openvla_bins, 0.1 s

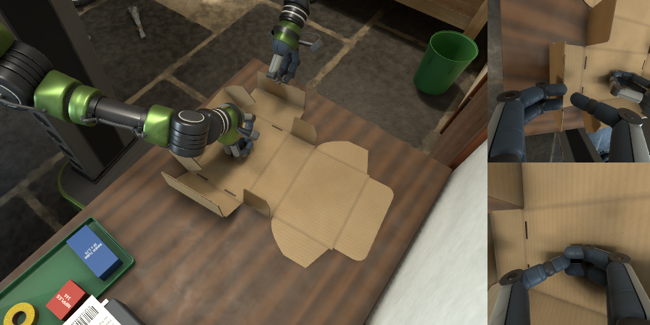R 12 -49 890, 40 32 86, -41 90 -15, 0, tips 0 -7 127, 12 3 130, -12 1 125. L 92 -202 891, -8 76 64, -54 51 -67, 7, tips 0 11 127, 12 -11 130, -12 -15 130. Base. Camera 745, 1 -52 -86

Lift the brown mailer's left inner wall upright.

128 128 128 128 128 128 0 128 128 128 128 128 128 128 128 128 125 131 122 134 131 126 10 128 127 128 128 128 128 128 128 128 128 128 128
